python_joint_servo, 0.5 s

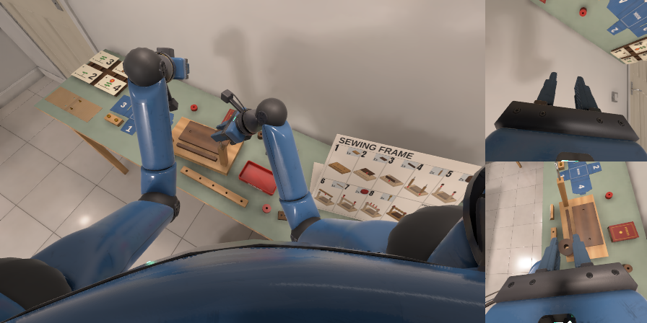R joints -16 9 120 30 -94 149, 504 19 239, 33 61 -72, 86 -51 -4, 27. L joints -10 27 117 -1 -94 0, 655 114 368, 75 -13 -65, 17 99 0, 36. Torso joints 722. Base. Camera 94 -7 828, 45 -5 -89, -12 -99 0
right.servo_j([-0.275, 0.153, 2.087, 0.520, -1.644, 2.596])
right.gripper.move(0.027)
left.servo_j([-0.180, 0.465, 2.045, -0.010, -1.640, 0.003])
left.gripper.move(0.036)
torso.move(0.722)
base.move(0.000, 0.000, 0.000)

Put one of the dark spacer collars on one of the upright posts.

right.servo_j([-0.276, 0.137, 2.066, 0.518, -1.610, 2.579])
right.gripper.move(0.019)
